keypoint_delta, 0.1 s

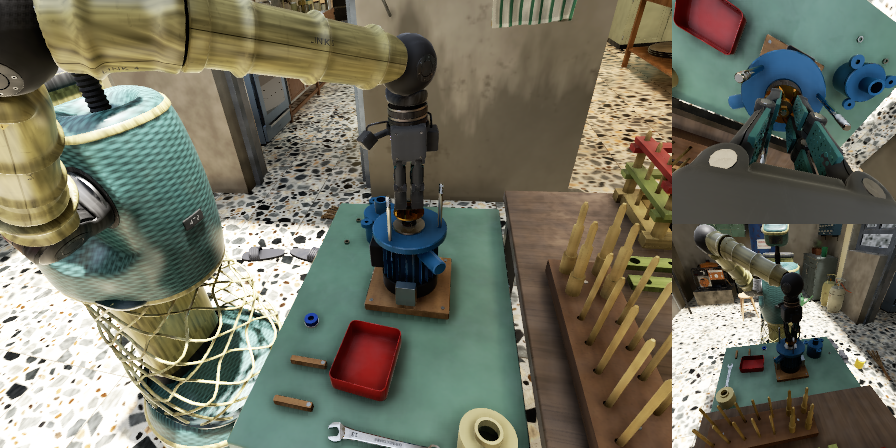R 90 364 593, 0 100 0, 12 0 99, 18. Camera 597, -7 57 82, 99 13 0

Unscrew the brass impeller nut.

R500500501482500504516501492
